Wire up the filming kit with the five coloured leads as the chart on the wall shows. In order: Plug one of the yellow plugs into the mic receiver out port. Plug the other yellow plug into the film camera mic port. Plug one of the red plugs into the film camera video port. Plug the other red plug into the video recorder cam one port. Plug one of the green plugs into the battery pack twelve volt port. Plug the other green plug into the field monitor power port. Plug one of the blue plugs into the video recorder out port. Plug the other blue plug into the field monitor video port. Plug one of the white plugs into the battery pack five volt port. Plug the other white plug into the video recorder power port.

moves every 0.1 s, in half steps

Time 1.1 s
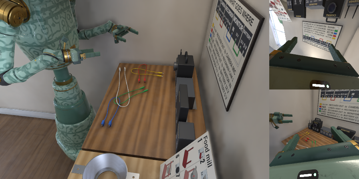C538 R448609469589511544546473415110e332629447 L493624548572507431569488571110e383635597

hold
B501498499
B505493497
B510486495
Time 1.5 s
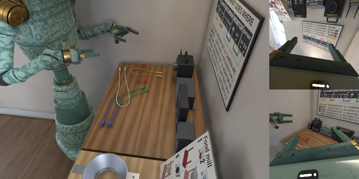C538 R448609467589511544545473415110e332629446 L493623546572507431570488571110e384635595

B515480492
B519473489
B523467486
B527462484
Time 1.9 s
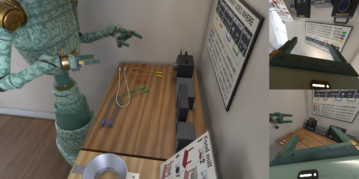C538 R451609449591511540542473413110e334629434 L499624526569507428572488568110e391635581

B530458483
L501500497 B532454481
B533451480
B534450480
